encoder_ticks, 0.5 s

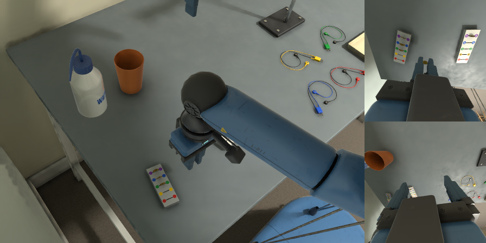R joints -24 54 39 0 -93 24, 657 45 223, 0 0 -100, 0 -100 0, 94. L joints 12 1 94 1 -95 -18, 435 291 60, 0 -1 -100, -10 -99 1, 14. Torso joints 790. Camera 228 581 707, 37 -43 -82, -69 -72 7
1771,2660,2490,2048,994,2325,94,2188,2059,3119,2054,965,1840,14,790

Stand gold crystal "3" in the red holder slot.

1772,2660,2489,2048,995,2324,94,2326,2070,3083,2045,992,1592,11,790
